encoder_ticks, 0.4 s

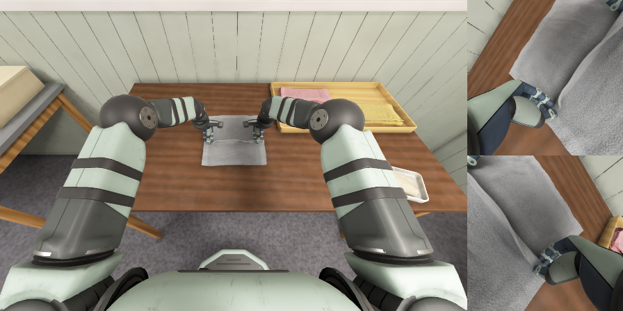R joints 106 -2 23 57 23 -31 -15, 624 -105 26, -36 0 -93, 93 10 -36, 6, tips 14 30 103, 18 50 105, 4 49 104, -11 51 103. L joints 108 -2 18 61 17 -30 -9, 619 108 27, -36 -1 -93, -93 8 36, 6, tips 14 -31 104, 18 -50 106, 2 -51 105, -11 -51 103. Torso joints 701. Base. Head 0 55. Camera 129 0 623, 57 0 -82, 0 -100 0
3254,2029,2309,2697,2311,1700,1873,6,14,30,103,18,50,105,4,49,104,-11,51,103,3280,2020,2250,2741,2237,1707,1948,6,14,-31,104,18,-50,106,2,-51,105,-11,-51,103,701,0,0,2048,2049,2675

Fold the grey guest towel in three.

3269,2041,2315,2745,2298,1796,1881,31,12,17,104,18,61,105,3,61,105,-10,61,102,3293,2026,2253,2783,2228,1803,1953,31,13,-17,104,18,-61,105,3,-61,105,-10,-61,102,701,0,0,2048,2048,2675
